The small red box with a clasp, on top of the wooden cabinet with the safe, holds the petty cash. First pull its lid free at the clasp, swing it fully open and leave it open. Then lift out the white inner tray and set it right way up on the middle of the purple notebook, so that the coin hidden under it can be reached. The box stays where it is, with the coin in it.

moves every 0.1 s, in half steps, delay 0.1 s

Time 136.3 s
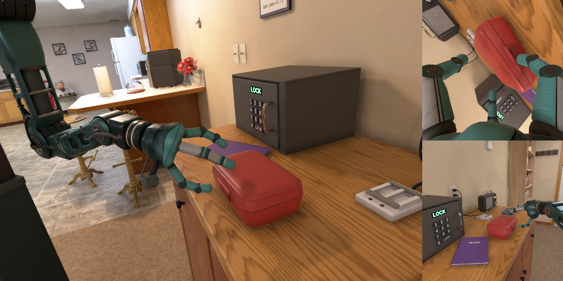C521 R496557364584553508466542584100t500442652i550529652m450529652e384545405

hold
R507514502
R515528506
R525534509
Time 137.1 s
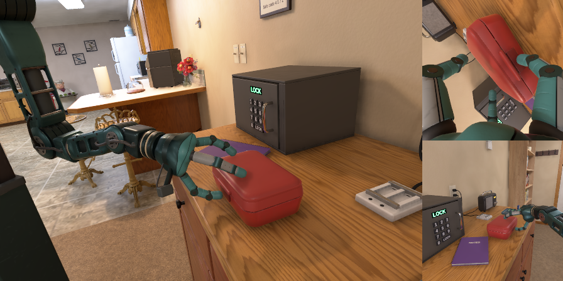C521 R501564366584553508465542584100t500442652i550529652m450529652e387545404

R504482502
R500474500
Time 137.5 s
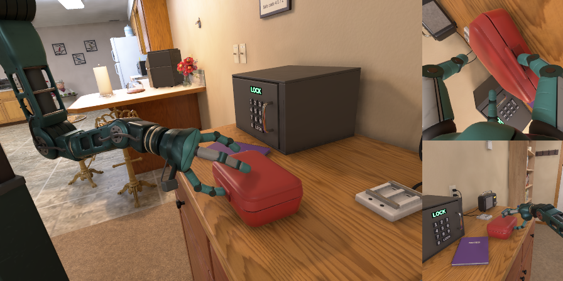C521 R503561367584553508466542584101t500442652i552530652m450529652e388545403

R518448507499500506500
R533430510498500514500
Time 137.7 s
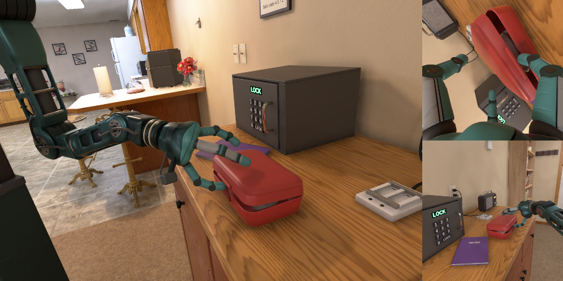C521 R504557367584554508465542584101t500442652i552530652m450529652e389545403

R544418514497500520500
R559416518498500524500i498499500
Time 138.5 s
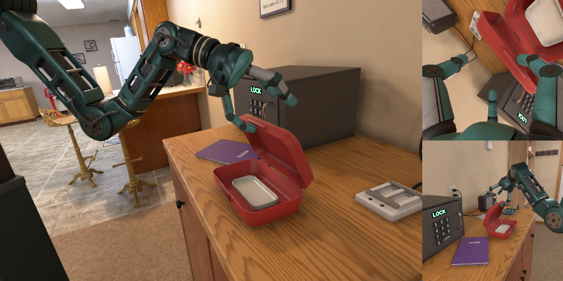C521 R528531375565576506454532583100t500442652i550529653m450529652e430532396

R552490518497500512500
R529496511
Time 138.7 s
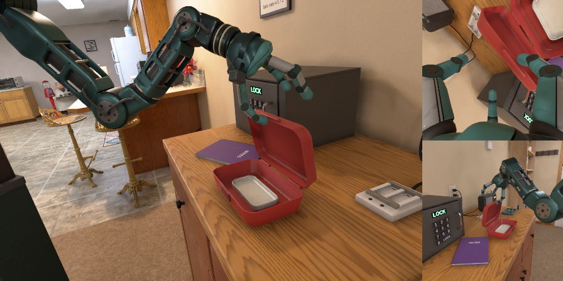C521 R535529378560580506452530583100t500442652i551529653m450529652e439526397

R510498503500500503500
hold
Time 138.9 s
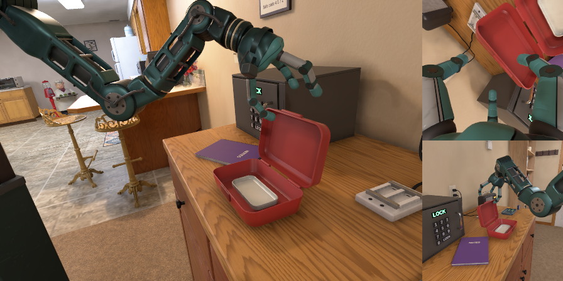C521 R539529379557582505451529583100t500442652i551529652m450529652e443523397

hold
R485506497499496506500
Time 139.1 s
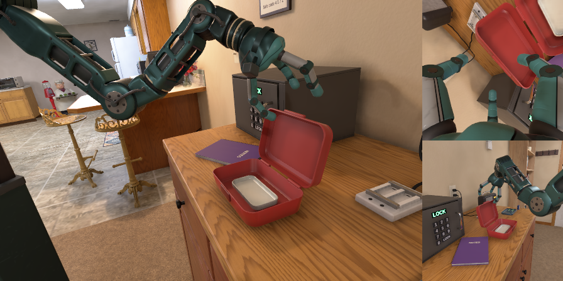C521 R539529379557582505451528583100t500442652i551529652m450529652e443523397

R471512495498494514500
R453520491496490524500
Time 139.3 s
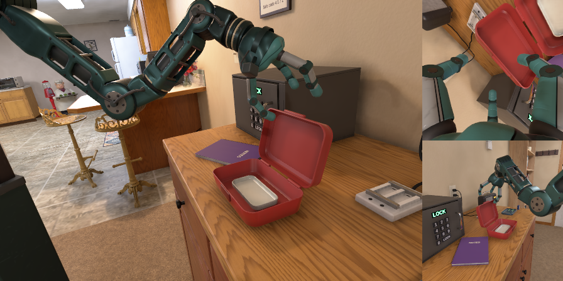C521 R538529379556583506450528582100t500442652i551529652m450529652e443523397

R442530487493488530500
R441542485491486535500
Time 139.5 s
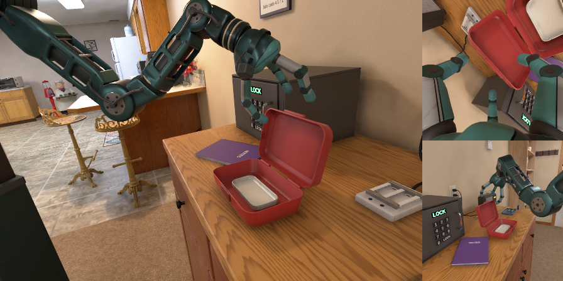C521 R534531378549587506446525580100t500442652i551529652m450529652e442523396

R447552488491484535500
R460566491492484536500
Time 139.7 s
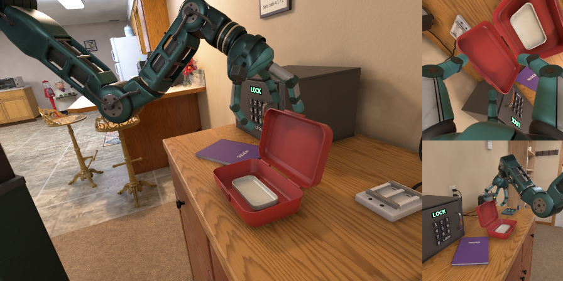C521 R527535376538592505439521577100t500442652i551529652m450529652e441524396

R470578493492486536500
R481588495491486535500
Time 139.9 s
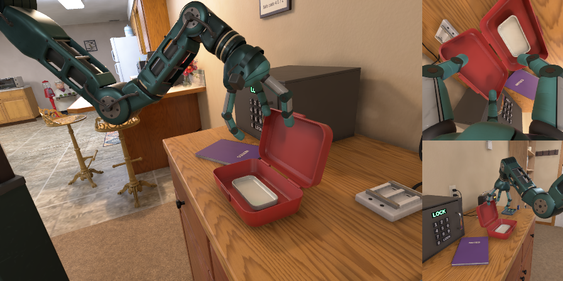C521 R522542375526596505433515572100t500442652i551529652m450529652e440524395

R486590495492486532500
R492576496494490525500
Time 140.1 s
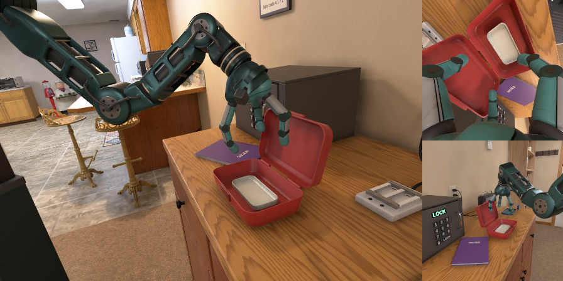C521 R519551375514599503428508569100t500442652i551529652m450529652e440524395

R494552499497494515500
R497526500498496507500
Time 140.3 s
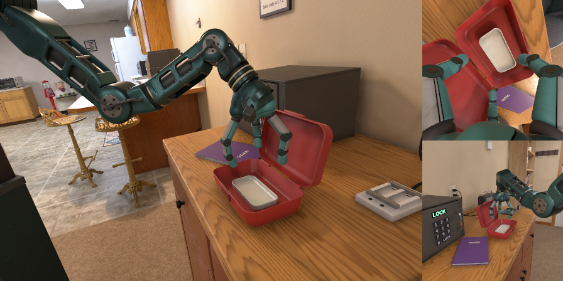C521 R518560374503600501424502565100t500442652i551529652m450529652e441524395

hold
hold
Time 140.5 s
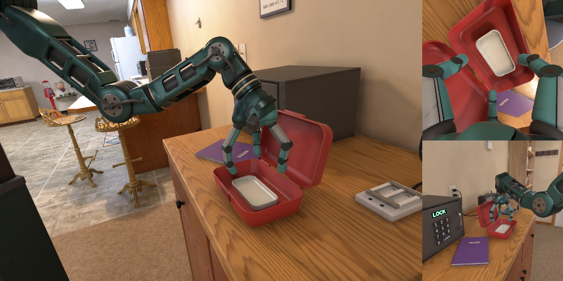C521 R518563374500600500423500564100t500442652i551529652m450529652e441524396

R498498501500500500500
hold
R500500500
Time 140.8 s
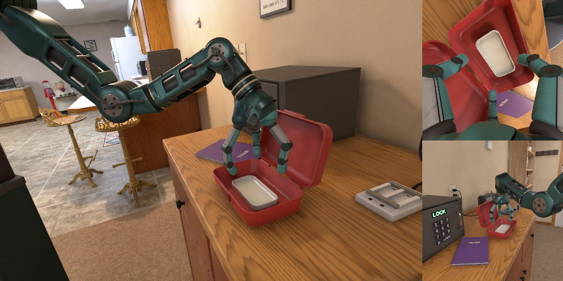C521 R518563374500600500423500564100t500442652i551529652m450529652e441524396

hold
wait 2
R500514500
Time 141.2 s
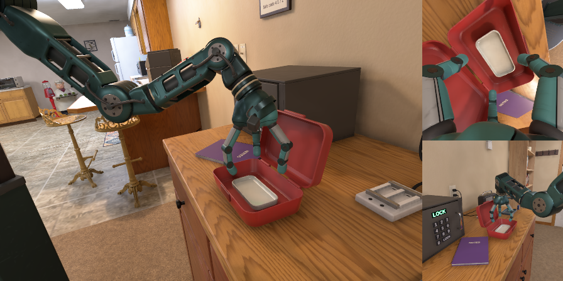C521 R518563374500600500423500564100t500442652i551529652m450529652e441524396

R501530502
R501548502
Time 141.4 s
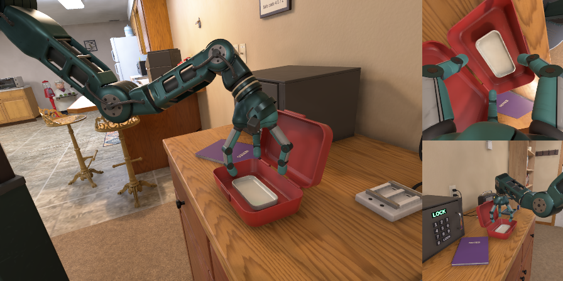C521 R518565374500600500423500564100t500442652i551529652m450529652e441524396

R501554502
R500554500
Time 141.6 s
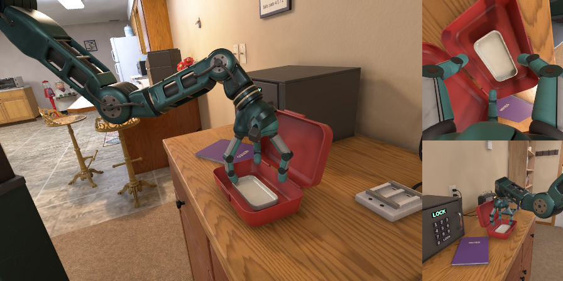C521 R518570374500600500423500564100t500442652i551529652m450529652e441524396

R500544500t500503500i498499500m502499500
R499534498t500505500i496497500m504497500
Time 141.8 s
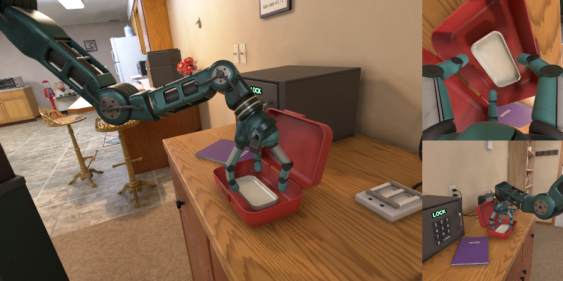C521 R518575374500600500423500564100t500442652i551529652m450529652e440525396

R500524500500502500500
R500512500t500504500i496497500m504497500
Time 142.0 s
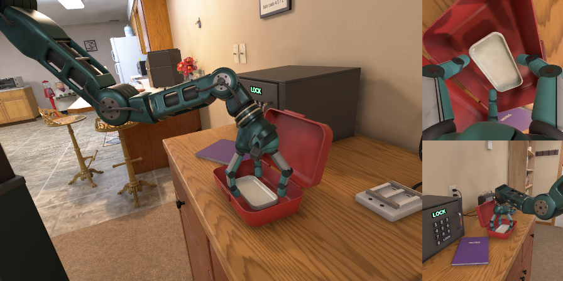C521 R518578374500600500423500564094t500445652i549528652m452528652e439525396

Rt500504500i496497500m504497500
Rt500504500i496497500m504497500
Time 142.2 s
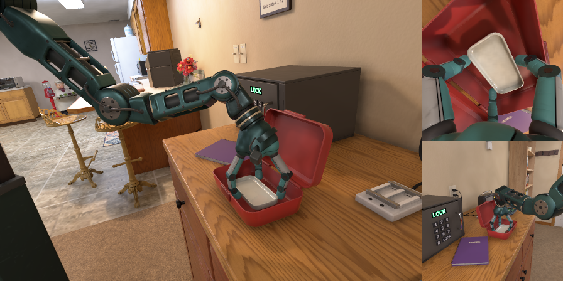C521 R518579374500600500424500565090t500447652i547527652m454526652e440525396

R498500501t500505500i501500500m504497500
Rt500505500m499500500
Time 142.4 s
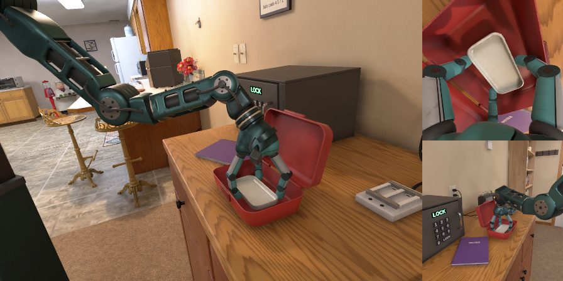C521 R518579374500600500424500565088t500449652i546527652m456526653e440525396

Rt500501500
Rt500502500i492495500m506497500
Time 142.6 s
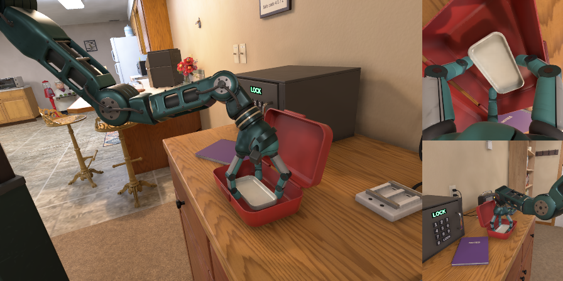C521 R518579374500600500424500565087t500451652i548528652m456525653e439525396

Rt500506499i486492498m512493498
Rt500511498i482490497m516491497
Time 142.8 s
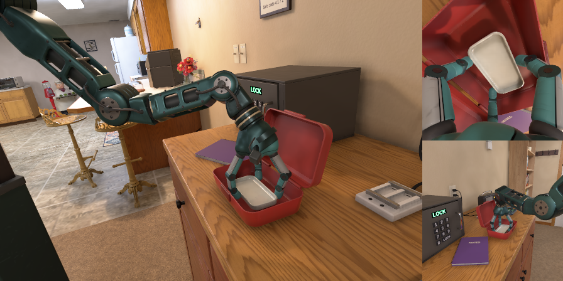C521 R518579374500600500424500565085t500451652i547527653m457525653e439525396

hold
Rt500509499i484491498
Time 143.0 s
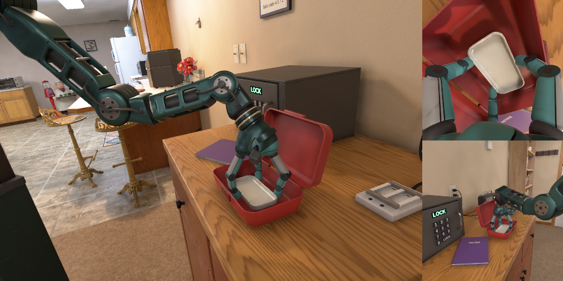C521 R518580374500600500424500565081t500454652i546527652m461523652e439525396

hold
R500496500
